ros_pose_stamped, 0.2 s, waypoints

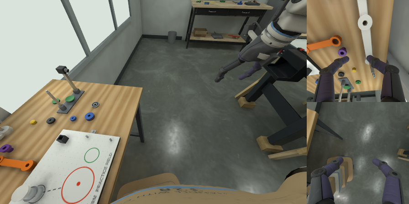R 359 -355 1079, 29 -2 -96, -7 -100 0, 74, tips 0 -46 146, 0 45 147. L 405 605 908, 20 -13 -97, 52 86 -1, 44, tips 0 31 146, 0 -30 146. Base. Head -13 49. Camera 100 -16 1322, 64 -15 -75, -22 -98 0
right_pose: {position: {x: 0.3590, y: -0.3546, z: 1.0790}, orientation: {x: 0.988, y: -0.036, z: 0.149, w: 0.007}}
right_gripper: {position: 0.0742}
right_thumb: {thumb_x: 0.0000, thumb_y: -0.0456, thumb_z: 0.1460}
right_index: {index_x: 0.0000, index_y: 0.0452, index_z: 0.1467}
left_pose: {position: {x: 0.4050, y: 0.6051, z: 0.9084}, orientation: {x: 0.266, y: 0.957, z: -0.035, w: 0.112}}
left_gripper: {position: 0.0441}
left_thumb: {thumb_x: 0.0000, thumb_y: 0.0306, thumb_z: 0.1458}
left_index: {index_x: 0.0000, index_y: -0.0301, index_z: 0.1463}
base: {forward: 0.0000, left: 0.0000, turn_left: 0.000}
head: {pan: -0.222, tilt: 0.849}

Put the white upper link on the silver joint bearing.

right_pose: {position: {x: 0.3591, y: -0.3547, z: 1.0789}, orientation: {x: 0.988, y: -0.036, z: 0.149, w: 0.007}}
right_gripper: {position: 0.0745}
right_thumb: {thumb_x: 0.0000, thumb_y: -0.0453, thumb_z: 0.1460}
right_index: {index_x: 0.0000, index_y: 0.0453, index_z: 0.1467}
left_pose: {position: {x: 0.3991, y: 0.6381, z: 0.8955}, orientation: {x: 0.192, y: 0.974, z: -0.022, w: 0.120}}
left_gripper: {position: 0.0444}
left_thumb: {thumb_x: 0.0000, thumb_y: 0.0308, thumb_z: 0.1459}
left_index: {index_x: 0.0000, index_y: -0.0304, index_z: 0.1463}
base: {forward: 0.0002, left: 0.0000, turn_left: 0.000}
